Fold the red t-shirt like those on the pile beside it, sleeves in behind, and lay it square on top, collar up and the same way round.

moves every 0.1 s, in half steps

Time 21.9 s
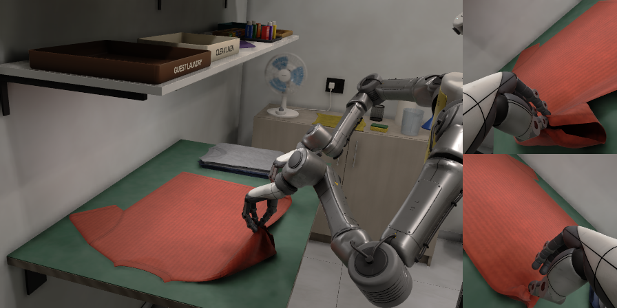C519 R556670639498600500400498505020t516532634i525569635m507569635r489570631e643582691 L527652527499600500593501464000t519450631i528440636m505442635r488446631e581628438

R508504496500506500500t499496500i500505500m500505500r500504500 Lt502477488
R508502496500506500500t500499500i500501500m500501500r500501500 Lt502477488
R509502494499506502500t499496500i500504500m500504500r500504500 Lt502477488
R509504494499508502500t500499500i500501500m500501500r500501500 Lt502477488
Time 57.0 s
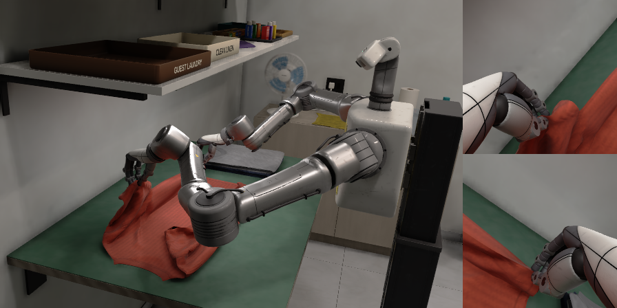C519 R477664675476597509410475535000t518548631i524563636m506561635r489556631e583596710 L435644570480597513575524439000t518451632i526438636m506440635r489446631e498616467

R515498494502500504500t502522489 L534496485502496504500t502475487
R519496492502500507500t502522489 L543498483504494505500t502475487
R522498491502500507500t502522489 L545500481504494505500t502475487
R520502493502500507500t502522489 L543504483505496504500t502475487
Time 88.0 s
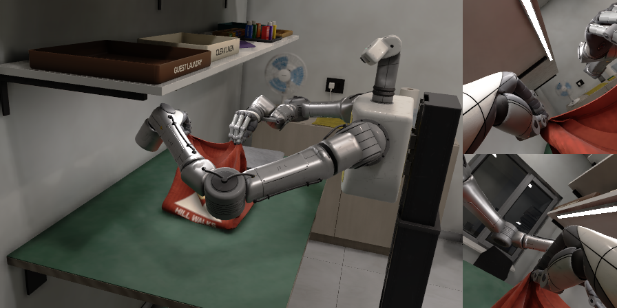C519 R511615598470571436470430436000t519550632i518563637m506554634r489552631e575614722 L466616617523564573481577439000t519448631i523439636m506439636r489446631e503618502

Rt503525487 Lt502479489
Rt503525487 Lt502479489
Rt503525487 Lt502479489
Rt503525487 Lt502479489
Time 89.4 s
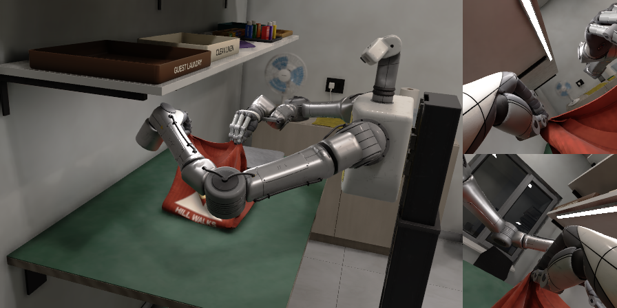C519 R512615598470571436470429436000t519550632i518563637m506554634r489552631e575614722 L466616618523564573481577439000t519448631i523439636m506439636r489446631e503618503

R513514522503500500500t503525487 L512514524489500504500t502479489
R516522532504500498500t503525487 L516518532484500505500t502479489
R516524535504500498500t503525487 L517522538484500505500t502479489
R517528538504500498500t503525487 L518526539482500507500t502479489
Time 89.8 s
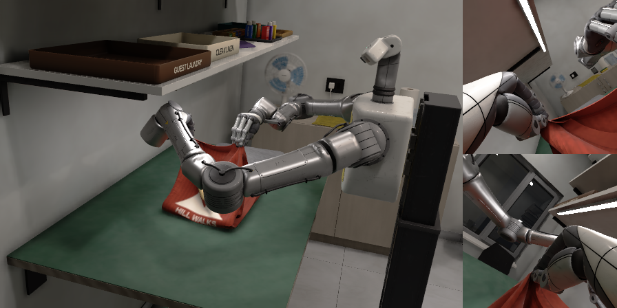C519 R514620605471573438469431434000t519550632i518563637m506554634r489552631e581612727 L468621624521572566479569431000t519448631i523439636m506439636r489446631e501615506

R518530539505500496500t503525487 L518528539482500507500t502479489
R520532540505500496500t503525487 L519528542480500507500t502479489e485476533
R519534542505500496500t503525487 L519532545480500507500t502479489e483468535
R519536542507500498500t503525487 L519532545478498509500t502479489e484470538
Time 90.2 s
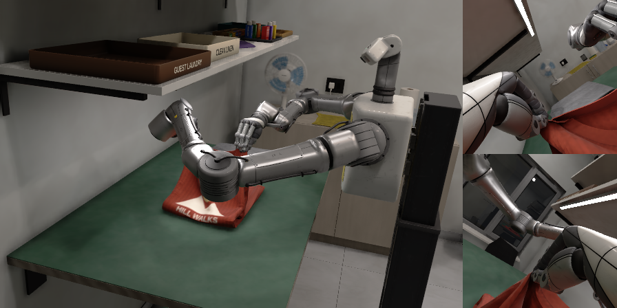C519 R517628614472575441468434432000t519550632i518563637m506554634r489552631e589606733 L471629633517582554475557422000t519448631i523439636m506439636r489446631e498610512

R520538543507500498500t503525487 L519534545478500509500t502479489e485478546
R520540543505500496500t503525487 L520536546478500509500t502479489
R519540542505500496500t503525487 L519538545477498507500t502479489
R518540539508500496500t503525487 L519538545477500507500t502479489
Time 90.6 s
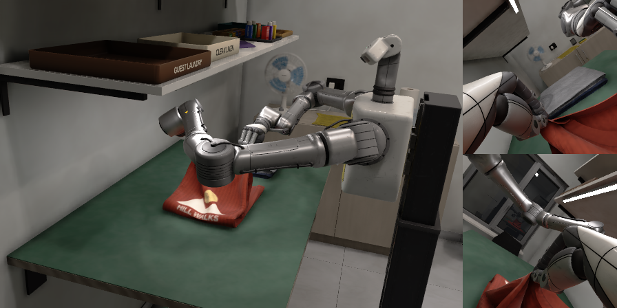C519 R521637624473578444466438430000t519550632i518563637m506554634r489552631e596598737 L475638643513591539473541413000t519448631i522439636m506439636r489446631e495605522

R519540537508498496500t503525487 L517536543476500509500t502479489
R518540536508498496500t503525487 L519538542476500509500t502479489
R518540536508500496500t503525487 L518538539478500509500t502479489
R517538533508500496500t503525487 L517536538478498509500t502479489e497482563
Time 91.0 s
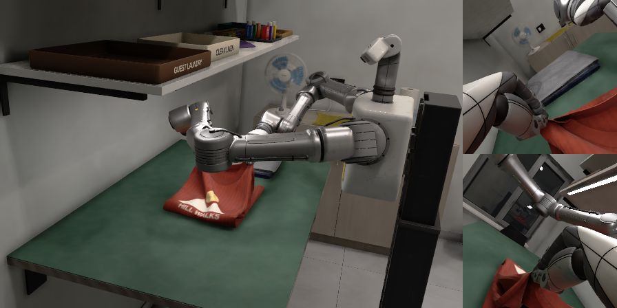C519 R525646633475582448465442426000t519550632i518563637m506554634r489552631e600589738 L478647652508597522470523407000t519448631i522439636m506439636r489446631e493601535

R516538532508500496500t503525487i503476490 L518534536478498509500t502479489e500484563
R514536528508500496500t503525487 L515532534481500508500t502479489i499519492e503490562
R512534524508500496500t503525487 L514534531484500508500t502479489e504494561
R511530521507500498500t503525487 L512530527485500506500t502479489m499512495
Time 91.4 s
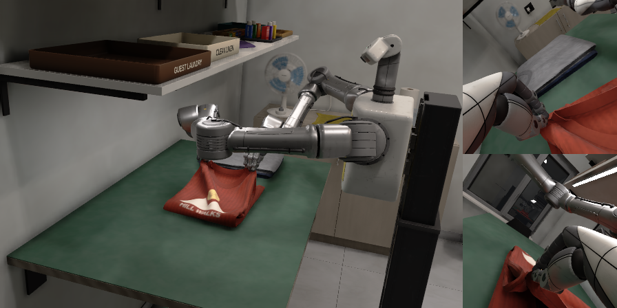C519 R527655640477585452463447423000t519550632i521562637m506555634r489552631e601584738 L481655659502600507470507405000t519448631i524440636m506439636r489446631e493598548

R510526520505500496500t503525487 L511524521486500505500t502479489
R507514510504500498500t503525487 L508512513492500504500t502479489
R503504500t503525487 L503504502t502479489r500501500
Rt503525487 Lt502479489
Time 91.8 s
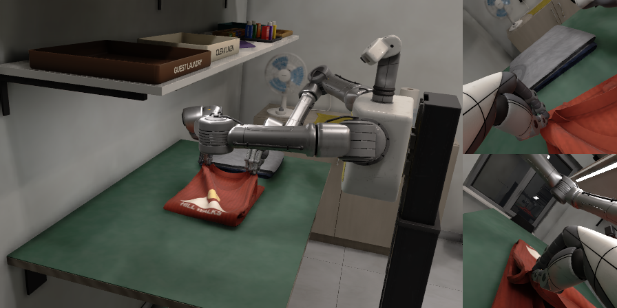C519 R529658644478586455463450422000t519550632i521562637m506555634r489552631e602583739 L482659662500600500470500405000t519448631i525440636m505441636r489446631e494597555

Rt503525487 Lt502479489
Rt503525487 Lt502479489
Rt503525487 Lt502479489
Rt503525487 Lt502479489
R500498493t503525487 L501498496t502479489
Rt503525487 Lt502479489
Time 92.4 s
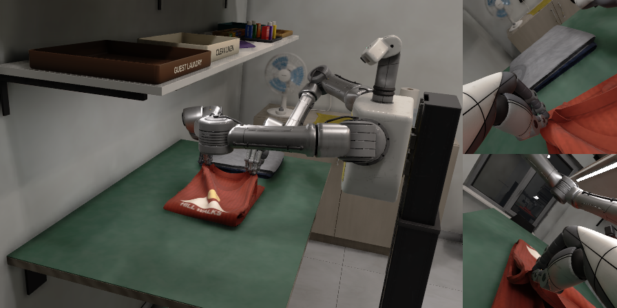C519 R529658643478587455463450422000t519550632i521562637m506555634r489552631e601584738 L482659662500600500470500405000t519448631i525440636m505441636r489447631e494597554

Rt503525487 Lt502479489
R501498498t503525487 Lt502479489
Rt503525487 Lt502479489
Rt503525487 Lt502479489
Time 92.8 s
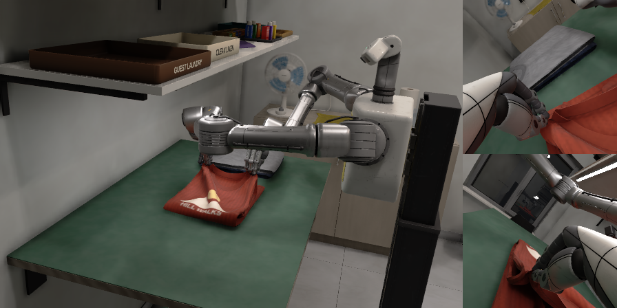C519 R529658643478587455463450422000t519550632i521562637m506555634r489552631e601584738 L482659662500600500470500405000t519448631i525440636m505441636r489447631e494597554

Rt503525487 Lt502479489
Rt503525487 Lt502479489
Rt503525487 Lt502479489
Rt503525487 Lt502479489
Rt503525487 Lt502479489
Rt503525487 Lt502479489
Rt503525487 Lt502479489
Rt503525487 Lt502479489
Rt503525487 Lt502479489
Rt503525487 Lt502479489
Rt503525487 Lt502479489
Rt503525487 Lt502479489
Rt503525487 Lt502479489
Rt503525487 Lt502479489
Rt503525487 Lt502479489
Rt503525487 Lt502479489
Rt503525487 Lt502479489
Rt503525487 Lt502479489
Rt503525487 Lt502479489
Rt503525487 Lt502479489
Rt503525487 Lt502479489
Rt503525487 Lt502479489
Rt503525487 Lt502479489
Rt503525487 Lt502479489
Rt503525487 Lt502479489
Rt503525487 Lt502479489
Rt503525487 Lt502479489
R503502500t503525487 L503502500497500500500t502479489
R505510504t503525487 L505508506t502479489
R507516510t503525487 L508514513496500502500t502479489
R508520516501500498500t503525487 L508518516493500502500t502479489
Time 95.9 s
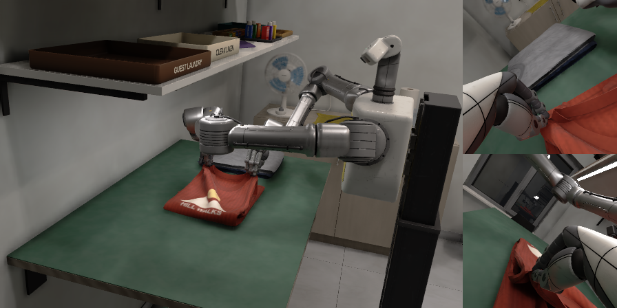C519 R529661645478587455463450422000t519550632i521562637m506555634r489552631e602584739 L483661664499600498470498405000t519448631i525440636m505441636r489447631e495598557

R508522516t503525487 L507520518492500504500t502479489
R508524516503500500500t503525487 L507522520492500504500t502479489
R509524517503500500500t503525487 L509524522492500504500t502479489
R510524520t503525487 L509524522492500504500t502479489
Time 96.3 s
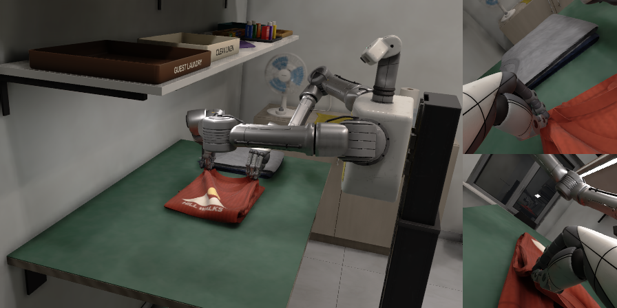C519 R531666649479587456463451421000t519550632i521562637m506555634r489552631e602584739 L484667668497600491470491405000t519448631i525440636m505441636r489447631e497599566

R508524519503500500500t503525487 L510522520492500504500t502479489
R508522516t503525487 L510520520492500504500t502479489
R508520513501500498500t503525487 L508520519493500502500t502479489
R507518510501500498500t503525487 L508516513496500502500t502479489
